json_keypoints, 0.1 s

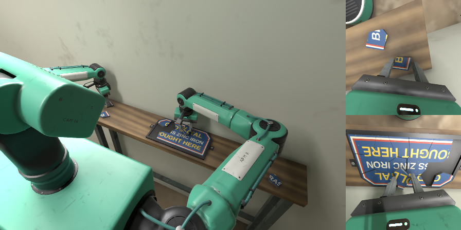R 630 -46 52, 6 1 -100, -21 98 0, 41. L 640 486 35, 0 0 -100, 48 88 0, 55. Base. Camera -25 -283 780, 67 32 -68, 43 -90 0
{"right": {"points": [622.1, -47.6, 172.0, 636.1, -75.9, 52.4, 623.1, -16.5, 52.2]}, "left": {"points": [640.0, 486.2, 155.1, 658.2, 518.9, 35.1, 622.2, 453.6, 35.0]}, "base": [0.0, 0.0, 0.000]}

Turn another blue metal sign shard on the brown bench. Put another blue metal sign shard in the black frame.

{"right": {"points": [628.7, 5.4, 171.8, 648.8, -15.9, 52.2, 624.9, 33.8, 52.0]}, "left": {"points": [640.3, 486.5, 154.8, 658.0, 518.9, 34.7, 622.3, 453.5, 34.9]}, "base": [0.1, 0.0, 0.000]}
